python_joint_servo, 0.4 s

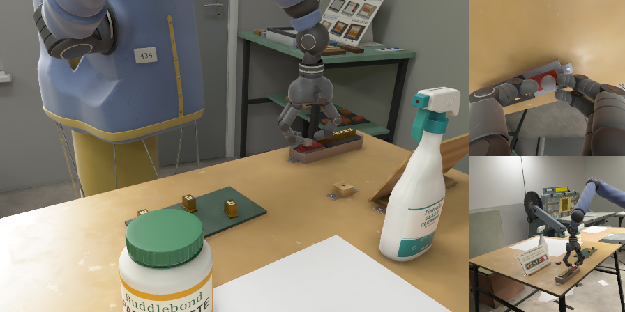R joints 125 8 -118 115 -51 20 -34, 613 128 51, 1 9 -100, -63 -77 -7, 29, tips 0 -26 158, 15 25 160, -15 25 160. Torso joints 588. Base. Camera 1165 -745 456, -62 67 -41, 72 69 2
arm.servo_j([2.180, 0.140, -2.066, 2.004, -0.882, 0.351, -0.594])
arm.gripper.move(0.029)
arm.move_thumb(0.000, -0.026, 0.158)
arm.move_index(0.015, 0.025, 0.160)
arm.move_middle(-0.015, 0.025, 0.160)
torso.move(0.588)
base.move(0.000, 0.000, 0.000)

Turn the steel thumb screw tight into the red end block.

arm.servo_j([2.250, 0.103, -2.148, 2.017, -0.766, 0.373, -1.380])
arm.move_middle(-0.015, 0.025, 0.159)
torso.move(0.587)
